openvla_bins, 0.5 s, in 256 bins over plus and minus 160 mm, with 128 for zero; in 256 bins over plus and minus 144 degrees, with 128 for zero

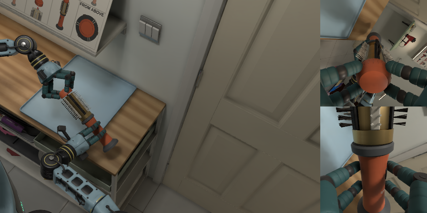R -233 86 1250, 53 -47 70, 64 -32 -70, 34, tips 19 -25 130, 19 25 130, -19 24 130, -19 -24 131. L -330 -40 1219, 60 78 19, 78 -51 -37, 28, tips 19 23 108, 19 -22 109, -19 -23 109, -19 22 109. Base. Camera 1213, 13 -56 -81

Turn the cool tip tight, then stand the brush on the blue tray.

128 128 128 128 128 128 44 128 128 128 128 128 128 128 128 128 128 128 128 128 127 128 161 170 138 31 128 128 128 128 128 128 128 128 128 128 128 128 128 128 128
